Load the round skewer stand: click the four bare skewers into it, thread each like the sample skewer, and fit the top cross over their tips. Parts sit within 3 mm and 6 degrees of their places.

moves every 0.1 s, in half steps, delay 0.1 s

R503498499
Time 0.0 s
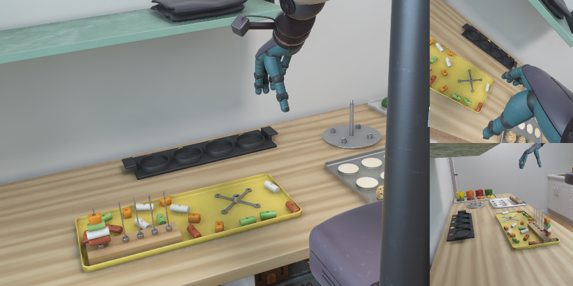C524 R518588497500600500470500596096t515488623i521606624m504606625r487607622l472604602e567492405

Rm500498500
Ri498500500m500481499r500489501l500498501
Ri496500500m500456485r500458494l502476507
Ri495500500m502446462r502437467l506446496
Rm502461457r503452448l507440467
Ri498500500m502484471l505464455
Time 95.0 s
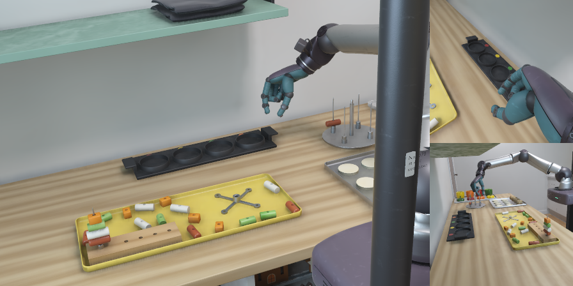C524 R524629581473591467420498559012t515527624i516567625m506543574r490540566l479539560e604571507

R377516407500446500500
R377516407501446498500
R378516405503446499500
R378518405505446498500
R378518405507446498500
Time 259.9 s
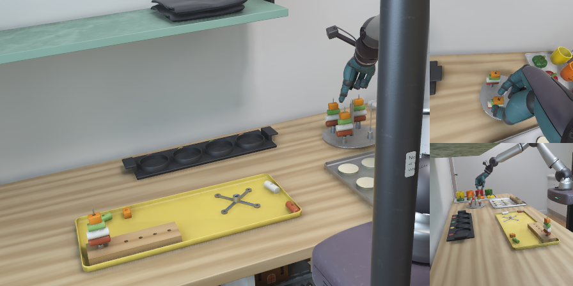C524 R574628595465594501524508597011t515528624i515565625m506543574r490541566l478539560e599543486

R467506449497444503500
R467508449497446503500
R465508448497446503500
R465508448497446501500
R463508447497444501500e547540505
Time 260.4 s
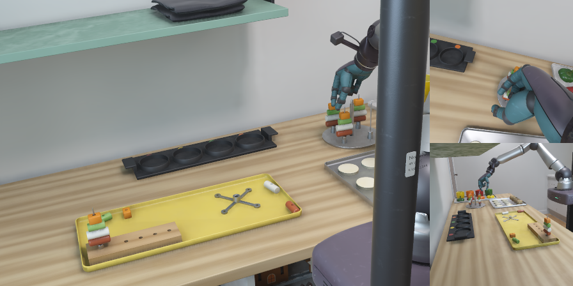C524 R568629585466593486487510599011t515528624i515565625m506543574r490541566l478539560e612548484

R464508445496444501500e541540510
R462510445496444501500
R462508445496446501500
R461510442496446501500
R459510441496446501500
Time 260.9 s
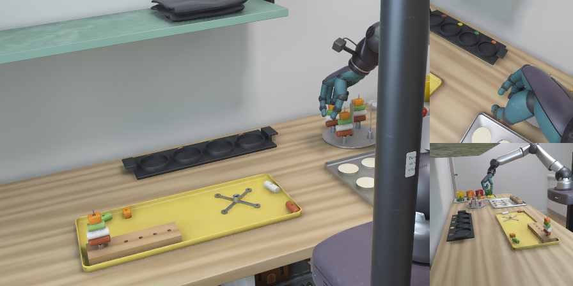C524 R561631574474593473453512587011t515528624i515565625m506543574r490541566l478539560e619555486

R457510439494446498500
R457512439494446498500
R456512436494446498500
R454512436496446499500
R453512433496444499500
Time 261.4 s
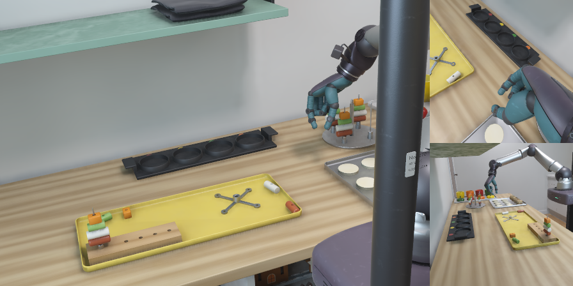C524 R554634564485592463428515567011t515528624i515565625m506543574r490541566l478539560e620560489

R454512431496446499500e489522526
R452514429495446496500e487522527
R451514428495446496500e482518528
R449514426495446496500
R447516425495446496500
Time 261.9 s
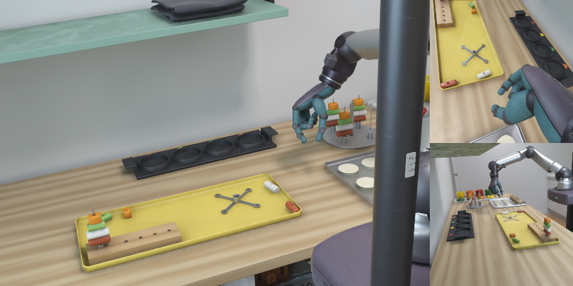C524 R545636549503591458407518533011t515528624i515565625m506543574r490541566l478539560e618563494

R447518421498446495500
R446520418498446495500
R442520415498446495500
R441526412498446493500
R439540407498446493500
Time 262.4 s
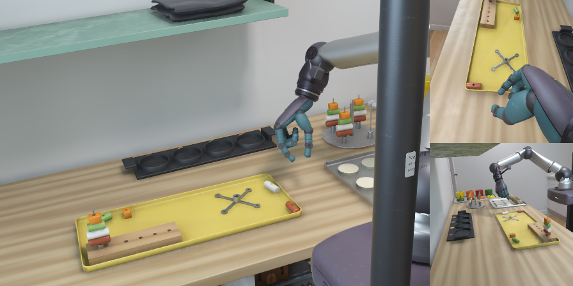C524 R536640536519589459402521501011t515528624i515565625m506543574r490541566l478539560e612565499

R441554408499450491500e444520540
R454564425498460493500
R471566450499474496500
R486548474
R494528487
